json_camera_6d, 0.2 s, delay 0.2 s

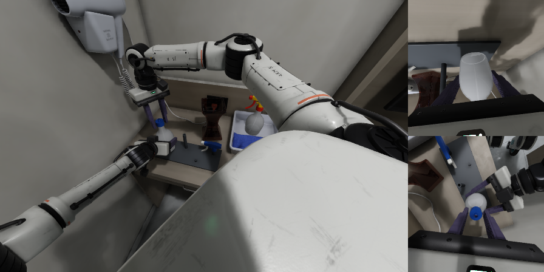R -194 -59 596, 0 69 72, -73 49 -48, 46. L -192 16 678, 7 -21 98, -100 -6 6, 89. Base. Head -47 46. Camera 567, 0 -69 -72
{"right": {"position": [-0.194, -0.059, 0.596], "rotation": [0.685, 0.526, -0.504, -0.729, 0.491, -0.478], "gripper": 0.046}, "left": {"position": [-0.192, 0.016, 0.678], "rotation": [-0.044, 0.976, 0.211, -0.996, -0.058, 0.061], "gripper": 0.089}, "base": [0.000, 0.000, 0.000], "head": [-0.829, 0.804]}

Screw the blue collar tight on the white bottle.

{"right": {"position": [-0.194, -0.059, 0.596], "rotation": [0.929, 0.269, -0.256, -0.371, 0.666, -0.647], "gripper": 0.030}, "left": {"position": [-0.193, 0.017, 0.678], "rotation": [-0.046, 0.977, 0.210, -0.997, -0.059, 0.059], "gripper": 0.080}, "base": [0.000, 0.000, 0.000], "head": [-0.827, 0.803]}
